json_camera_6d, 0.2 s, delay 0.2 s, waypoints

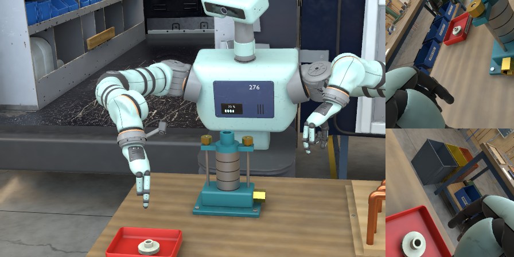R -109 152 1265, 4 94 32, 19 31 -93, 38, tips 13 5 104, 12 74 105, 5 36 62. L 302 47 1388, 5 95 32, 78 -24 58, 25, tips 13 -13 105, 13 -65 105, 6 -37 62. Base. Camera 673, -4 -95 -32
{"right": {"position": [-0.109, 0.152, 1.265], "rotation": [0.981, -0.100, 0.168, 0.192, 0.312, -0.931], "gripper": 0.038, "thumb": [0.013, 0.005, 0.104], "index": [0.012, 0.074, 0.105], "middle": [0.005, 0.036, 0.062]}, "left": {"position": [0.302, 0.047, 1.388], "rotation": [-0.630, -0.221, 0.745, 0.775, -0.239, 0.585], "gripper": 0.025, "thumb": [0.013, -0.013, 0.105], "index": [0.013, -0.065, 0.105], "middle": [0.006, -0.037, 0.062]}, "base": [0.000, 0.000, 0.000]}

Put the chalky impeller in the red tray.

{"done": true}
